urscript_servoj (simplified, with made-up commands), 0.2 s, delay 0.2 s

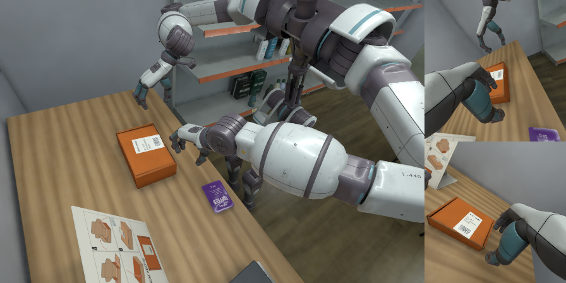R joints 62 60 -55 140 36 -89 69, 533 -195 979, -2 0 -100, 100 -3 -2, 69, tips 21 14 153, 30 103 155, 6 103 154. L joints 107 60 -105 126 83 -36 -7, 533 95 965, 1 -6 -100, -31 95 -6, 62, tips 21 -17 153, 30 -99 155, 6 -100 155. Torso joints 503. Base. Camera 804 499 1562, -46 -51 -73, -83 54 14
right: servoj([1.0844, 1.0504, -0.9538, 2.4419, 0.6207, -1.5527, 1.2022])
right: rq_move(108)
right: set_thumb([0.021, 0.014, 0.153])
right: set_index([0.030, 0.103, 0.155])
right: set_middle([0.006, 0.103, 0.154])
left: servoj([1.8735, 1.0450, -1.8403, 2.2019, 1.4561, -0.6310, -0.1243])
left: rq_move(122)
left: set_thumb([0.021, -0.017, 0.153])
left: set_index([0.030, -0.099, 0.155])
left: set_middle([0.006, -0.100, 0.155])
set_torso([0.503])
set_base([0.000, 0.000, 0.0000])

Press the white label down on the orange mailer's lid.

right: servoj([1.0852, 1.0482, -0.9552, 2.4399, 0.6216, -1.5551, 1.2011])
left: servoj([1.8726, 1.0454, -1.8404, 2.2016, 1.4579, -0.6302, -0.1258])
left: rq_move(121)
left: set_thumb([0.021, -0.017, 0.154])
left: set_middle([0.006, -0.099, 0.155])
